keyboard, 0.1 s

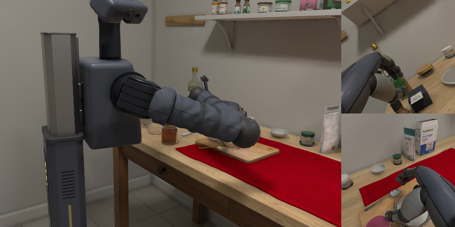R 260 338 1357, 25 70 67, 97 -14 -22, 70, tips 15 4 124, 24 89 125, 6 90 125, -10 40 66, -21 39 60. L 7 356 1716, 72 63 29, -58 78 -23, 22, tips 18 -28 124, 21 -65 126, 4 -65 125, -12 -105 121, -26 -91 105. Base. Camera 1230, 0 23 97, 100 -2 0

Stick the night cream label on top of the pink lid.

R> x1 L> d1 f6 ring 0 -2 0 little 0 -2 -1
